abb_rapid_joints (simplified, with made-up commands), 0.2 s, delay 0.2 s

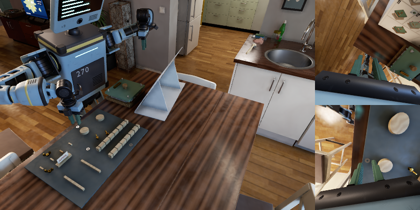R joints 122 70 -110 126 -84 86 -64, 349 -320 47, 0 0 -100, 88 48 0, 25. L joints 118 72 -71 126 118 -115 -93, 290 334 217, 1 -1 -100, 44 -90 1, 29. Torso joints 508. Base. Camera 1154 -691 780, -46 63 -63, 81 59 0
T_ROB_R: MoveAbsJ [122.0,69.9,-110.4,126.2,-83.6,85.7,-63.8], v10, fine, tool0;
T_ROB_R: g_MoveTo 24.9;
T_ROB_L: MoveAbsJ [118.3,72.1,-70.7,125.6,117.7,-114.6,-92.9], v10, fine, tool0;
T_ROB_L: g_MoveTo 28.7;
Set_torso [507.9];
Set_base [0.0,0.0,0.0];

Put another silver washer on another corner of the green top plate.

T_ROB_R: MoveAbsJ [119.5,69.8,-111.3,126.5,-86.2,83.6,-63.2], v80, fine, tool0;
Set_base [0.0,0.1,0.0];
